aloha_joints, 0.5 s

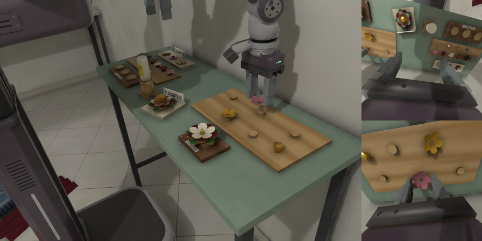R joints 21 70 7 86 0 17 -23, 457 -339 65, -1 0 -100, -4 100 0, 46. L joints -36 31 12 113 0 24 36, 350 -23 256, 0 0 -100, 0 100 0, 94. Torso joints 842. Base. Camera -4 -791 423, 37 75 -55, 86 -50 -11
[-0.631, 0.537, 0.213, 1.974, -0.001, 0.417, 0.632, 1.00, 0.361, 1.226, 0.125, 1.500, -0.001, 0.295, -0.400, 0.49, 0.842, 0.000, 0.000, 0.000]

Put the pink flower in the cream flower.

[-0.631, 0.538, 0.213, 1.974, -0.001, 0.417, 0.632, 1.00, 0.467, 1.028, 0.293, 1.823, 0.012, -0.003, -0.494, 0.49, 0.842, 0.000, 0.000, 0.000]
